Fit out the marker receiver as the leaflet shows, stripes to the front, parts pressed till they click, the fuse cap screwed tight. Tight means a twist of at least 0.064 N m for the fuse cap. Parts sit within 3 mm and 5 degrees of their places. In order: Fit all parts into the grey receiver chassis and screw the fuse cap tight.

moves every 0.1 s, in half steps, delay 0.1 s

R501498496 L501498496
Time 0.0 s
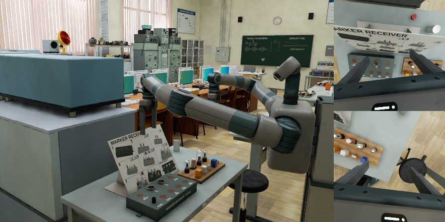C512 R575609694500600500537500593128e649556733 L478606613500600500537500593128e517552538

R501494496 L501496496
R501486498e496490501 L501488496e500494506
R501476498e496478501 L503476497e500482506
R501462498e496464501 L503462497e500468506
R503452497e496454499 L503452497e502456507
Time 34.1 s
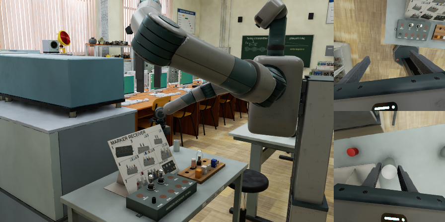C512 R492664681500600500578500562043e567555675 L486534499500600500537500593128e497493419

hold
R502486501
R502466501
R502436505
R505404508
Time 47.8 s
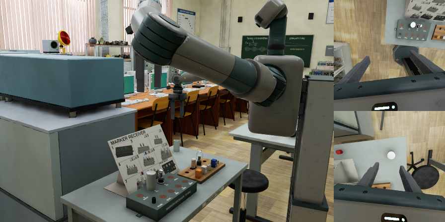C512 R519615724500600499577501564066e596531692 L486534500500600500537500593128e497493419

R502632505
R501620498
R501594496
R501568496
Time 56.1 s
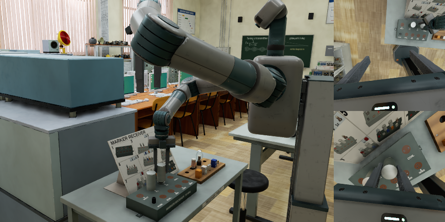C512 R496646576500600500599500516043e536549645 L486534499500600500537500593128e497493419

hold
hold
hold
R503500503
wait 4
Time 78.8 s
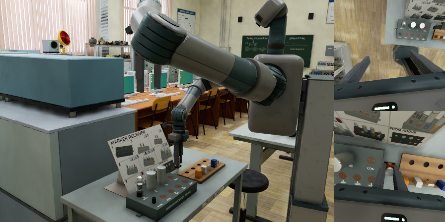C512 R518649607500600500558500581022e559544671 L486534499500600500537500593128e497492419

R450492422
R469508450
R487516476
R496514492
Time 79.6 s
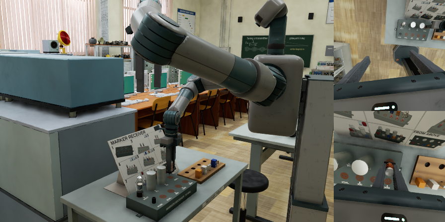C512 R508649592500600500558500581022e546546659 L486534499500600500537500593128e497492419

hold
hold
R505498504
hold
hold
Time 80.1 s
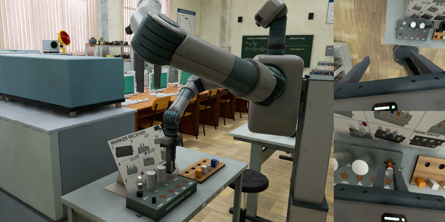C512 R508649592500600500558500581022e546546659 L486534499500600500537500593128e497492419

hold
hold
R502510501
R502520501
R504528501
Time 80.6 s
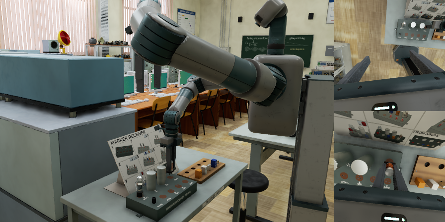C512 R508649592500600500558500581022e546546659 L486534499500600500537500593128e497492419

R504526501
R502526501
R503524499
R502524501
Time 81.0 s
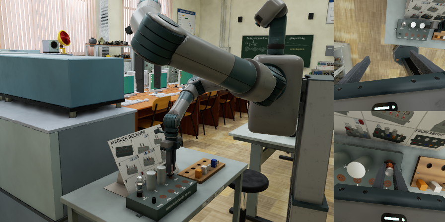C512 R508654592500600500558500581022e547549658 L486534499500600500537500593128e497492419

R502524501
R504524501
R504530501
R504532501
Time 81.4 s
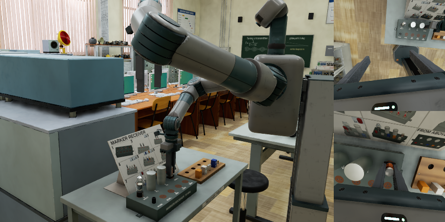C512 R508657592500600500558500581022e546551658 L486534499500600500537500593128e497492419

R504528501
R504514501
R504500501
R504496501
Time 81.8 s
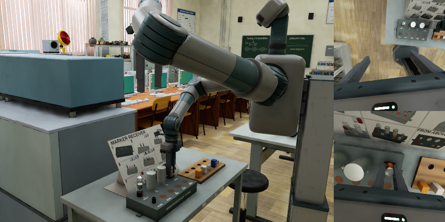C512 R508657592500600500558500581022e546551658 L486534499500600500537500593128e497493419

hold
hold
hold
hold
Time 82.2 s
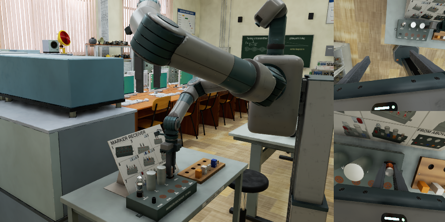C512 R508657592500600500558500581022e547551658 L485534499500600500537500593128e497493419

hold
R502496501500500500521
R502498501
R502500501
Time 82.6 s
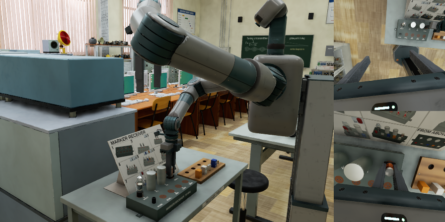C512 R508657592500600500558500581023e547551658 L486534499500600500537500593128e497492419

R504500501
R504484501
R504460501
R504428501
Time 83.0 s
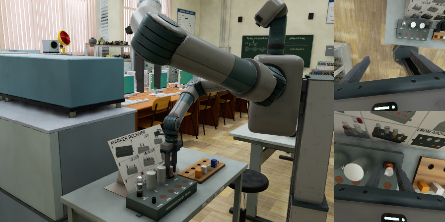C512 R508657592500600500558500581043e547551658 L486534499500600500537500593128e497492419

R511408506
R536418530e525442541
R567444556e551454559
R591478578
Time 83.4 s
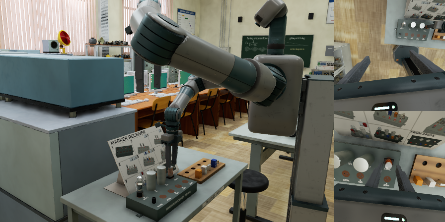C512 R509644594499600500558500581043e548543662 L486534499500600500537500593128e497492419

R600500588
R604512589
R605516587
R605516587
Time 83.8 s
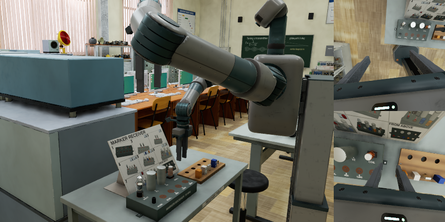C512 R524642607499600500558500581043e562539675 L486534499500600500537500593128e497492419

R605516587e617494564
R606516588e620492556
R606516588e626488552
R606518588
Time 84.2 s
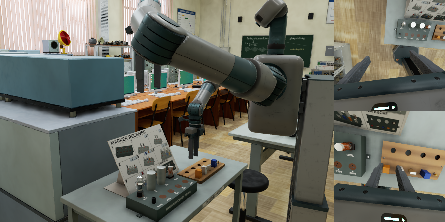C512 R539644620499600500558501581043e582539687 L486534499500600500537500593128e497492419

R605516587
R603518586e650502531
R603516584e652502521
R596516582
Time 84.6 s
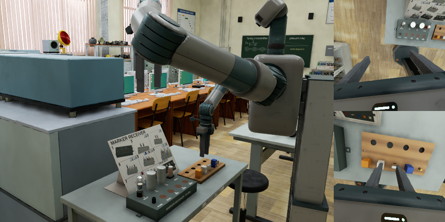C512 R556647635500600500558501581043e606538694 L486534499500600500537500593128e497492419

R585518571
R557524548
R532528524
R512522509
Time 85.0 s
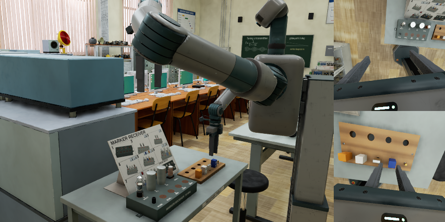C512 R573651650500600500558500581043e627537696 L486534499500600500537500593128e497492419

hold
hold
hold
hold
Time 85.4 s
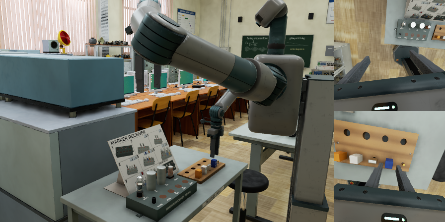C512 R574654651500600500558500581043e628538695 L486534499500600500537500593128e497492419

hold
R501500498
R499500496
hold
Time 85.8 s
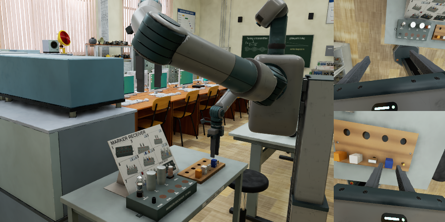C512 R574654651500600500558500581043e628538695 L486534499500600500537500593128e497492419

hold
hold
hold
R503514499
R501532498
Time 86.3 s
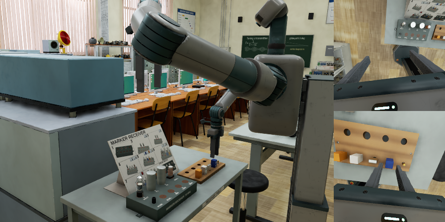C512 R574654650500600500558500581043e628539695 L486534499500600500537500593128e497492419

R501550498e478530496
R501560498e481538495
R503556499
R503544499
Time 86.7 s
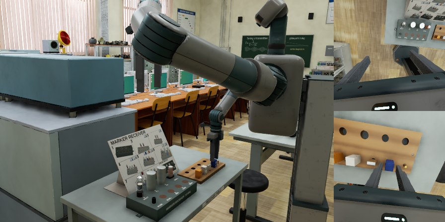C512 R574661650500600500558500581043e625543695 L486534499500600500537500593128e497493419

R501526498
hold
R501502498
hold
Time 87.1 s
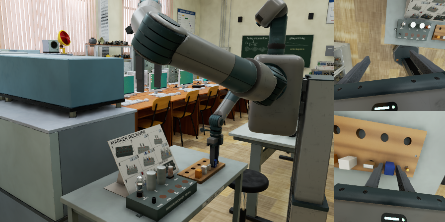C512 R574667650500600500558500581043e623546694 L486534499500600500537500593128e497492419

hold
R503498499500498500473
hold
hold
hold
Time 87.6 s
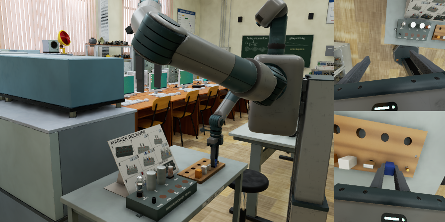C512 R574667650500600500557500582027e623546694 L486534499500600500537500593128e497492419

R500488500
R500468500
R498442495
R494416487
R480410467
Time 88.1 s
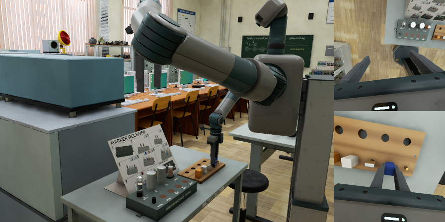C512 R574663650500600500557500582027e625544695 L486534499500600500537500593128e497492419

R459422438
R440446412e401506496
R428470395e364520487
R423486389
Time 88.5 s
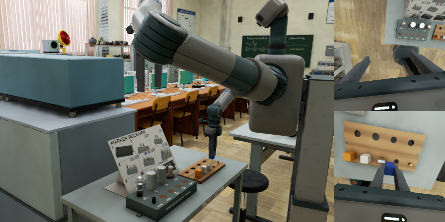C512 R568650642500600500557500582027e620542695 L486534499500600500537500593128e497492419

R423492385
R425494385
R423496385
R425496385
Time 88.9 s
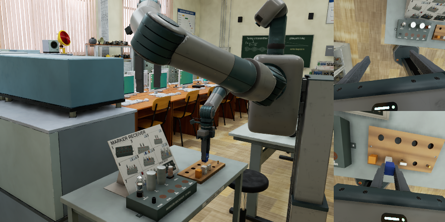C512 R555649623500600500557500582027e595547690 L486534499500600500537500593128e497492419

R423496385e364532429
R422496386e369526422
R422496386e373520416
R422496386
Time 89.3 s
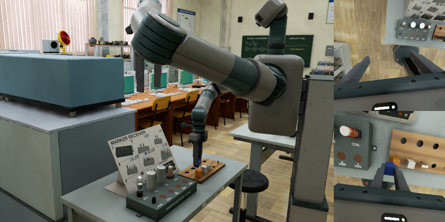C512 R542648604500600500557500582027e572553678 L486534499500600500537500593128e497492419

R423496385
R425496385
R424496387
R424496387
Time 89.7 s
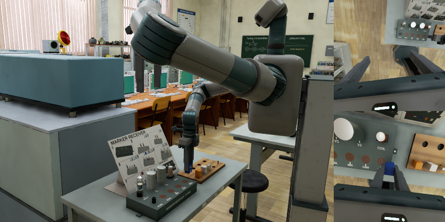C512 R530648588501600500557499582027e553557663 L486534499500600500537500593128e497492419

R423496389
R426496392
R432500401
R448506421
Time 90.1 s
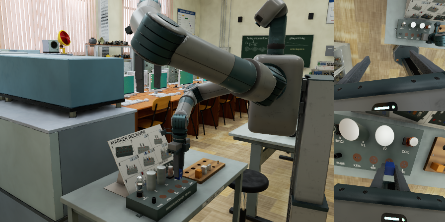C512 R516648566501600500557499582027e540560645 L486534499500600500537500593128e497492419

R469518450
R485522476
hold
hold
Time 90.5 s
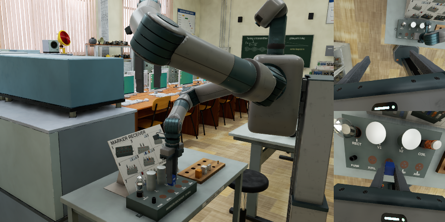C512 R509650556501600500557499582027e534562634 L486534499500600500537500593128e497492419

hold
hold
hold
hold
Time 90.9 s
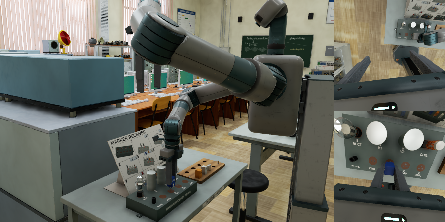C512 R508651555500600500557500582027e534563633 L486534499500600500537500593128e497492419

R503498503
hold
hold
hold
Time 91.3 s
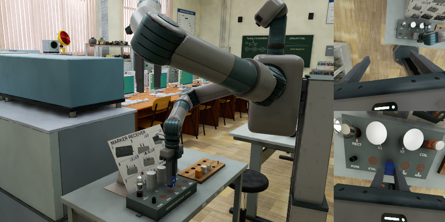C512 R508651556500600500557500582027e535563634 L486534499500600500537500593128e497492419

R504498501
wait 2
R504510501500502500500
R504522501
R504530501
R502530501
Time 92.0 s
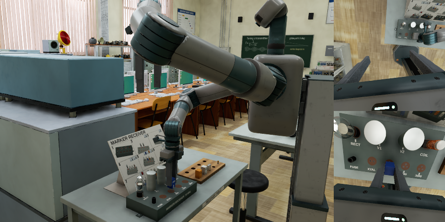C512 R509654556500600500558500581027e535564634 L486534499500600500537500593128e497492419

R502528501
R502526501
R502526501
R504528501
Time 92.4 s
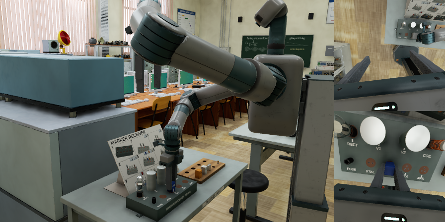C512 R508658556500600500558500581027e536566633 L486534499500600500537500593128e497492419

hold
hold
R504512501
R504500501
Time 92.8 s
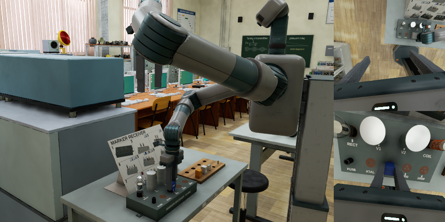C512 R508658556500600500558500581027e536567632 L486534499500600500537500593128e497492419

R504496501
hold
hold
hold
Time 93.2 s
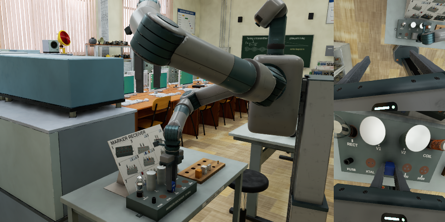C512 R508658556500600500558500581027e536567633 L485534499500600500537500593128e497493419

hold
hold
R502498501500500500515
hold
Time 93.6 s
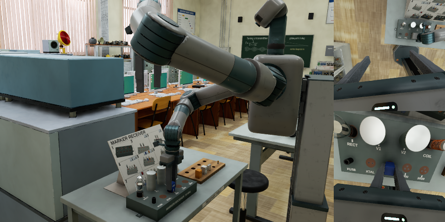C512 R508658556500600500558500581028e536567633 L486534499500600500537500593128e497492419

R502500501
R504498501
R504482501
R504458501
R502426505
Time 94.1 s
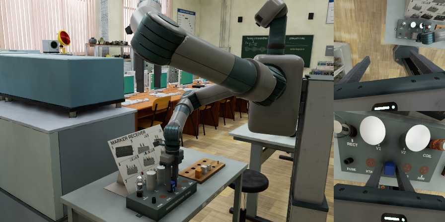C512 R509658556500600500558500581042e536566633 L486534499500600500537500593128e497492419

R510406512
R531420543
R554450575
R571484603
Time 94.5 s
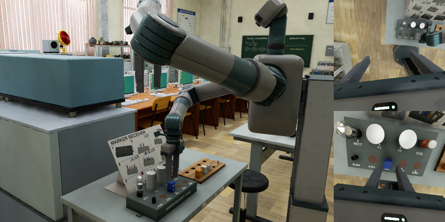C512 R509646557500600500558500581042e535559637 L486534499500600500537500593128e497492419

R580504614
R582516615
R583520616e586490602
R582520615e594490598
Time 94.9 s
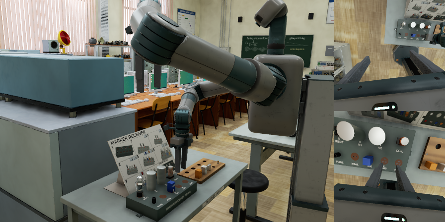C512 R522644576499600500558501581042e546557655 L486534499500600500537500593128e497492419

R582518615e602490595
R582520615e609490591
R582520615e615486587
R576518606e611484575
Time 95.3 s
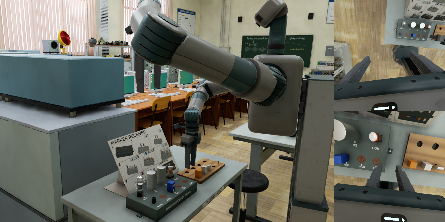C512 R535647595500600500558500581042e563555671 L486534499500600500537500593128e497492419

R568520593e601484562
R547526564
R527532536
R510524514
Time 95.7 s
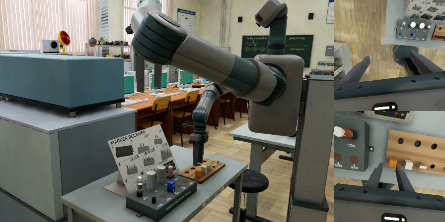C512 R546651611500600500558501581042e580553682 L486534499500600500537500593128e497492419

hold
hold
hold
hold
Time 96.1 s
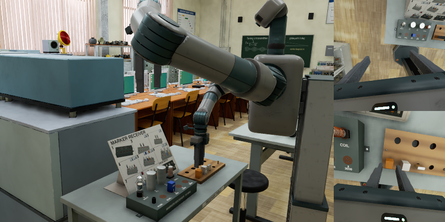C512 R547654613500600500558500581042e582554683 L486534499500600500537500593128e497492419

R503514499
R503532499
R502552501
R502562501
